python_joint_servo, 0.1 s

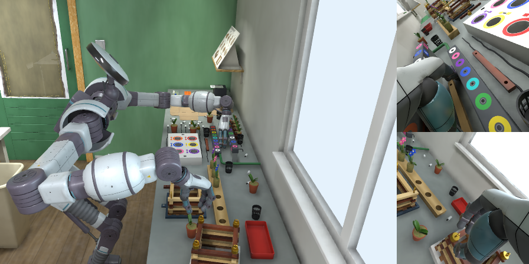R joints 129 101 -82 106 106 -68 -21, 564 -614 219, 1 0 -100, 90 43 1, 30, tips 21 33 153, 34 83 154, 9 83 154. L joints 94 52 -56 77 107 -86 -76, 771 347 10, -1 -1 -100, 9 100 -1, 119, tips 22 38 137, 29 -139 149, 6 -148 143. Torso joints 336. Base. Camera 507 -1596 976, 5 91 -42, 100 -4 3
right.servo_j([2.246, 1.755, -1.431, 1.845, 1.846, -1.183, -0.372])
right.gripper.move(0.030)
right.move_thumb(0.021, 0.033, 0.153)
right.move_index(0.034, 0.083, 0.154)
right.move_middle(0.009, 0.083, 0.154)
left.servo_j([1.644, 0.910, -0.982, 1.340, 1.873, -1.502, -1.324])
left.gripper.move(0.119)
left.move_thumb(0.022, 0.038, 0.137)
left.move_index(0.029, -0.139, 0.149)
left.move_middle(0.006, -0.148, 0.143)
torso.move(0.336)
base.move(0.000, 0.000, 0.000)

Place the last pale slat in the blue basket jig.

right.servo_j([2.246, 1.754, -1.430, 1.844, 1.845, -1.183, -0.370])
right.move_thumb(0.022, 0.033, 0.153)
left.servo_j([1.645, 0.909, -0.989, 1.343, 1.859, -1.501, -1.325])
left.move_thumb(0.021, 0.026, 0.144)
left.move_index(0.030, -0.130, 0.152)
left.move_middle(0.005, -0.142, 0.146)
